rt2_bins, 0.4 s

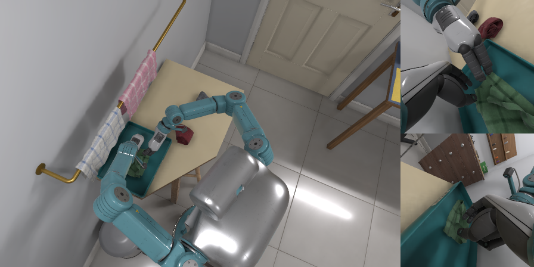R 495 -74 876, 35 21 -91, -19 97 16, 25, tips 15 27 124, 21 66 126, 4 67 125. L 547 -35 882, 19 12 -97, -27 96 6, 22, tips 15 -28 124, 21 -65 125, 4 -65 125. Base. Camera 122 270 2213, 16 -38 -91, -82 -57 10

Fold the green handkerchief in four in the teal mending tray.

0 126 133 139 119 130 125 190 128 128 128 128 128 128 128 128 128 119 149 140 101 116 126 195 128 128 128 128 128 128 128 128 128 128 128 128
